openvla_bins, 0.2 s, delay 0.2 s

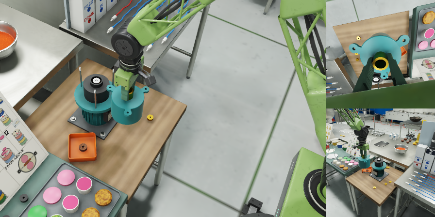R -114 -45 1170, -12 61 78, -37 70 -61, 33. Base. Camera 1190, 12 -61 -78

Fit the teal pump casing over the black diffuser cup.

110 97 122 128 128 128 0 128 128 128
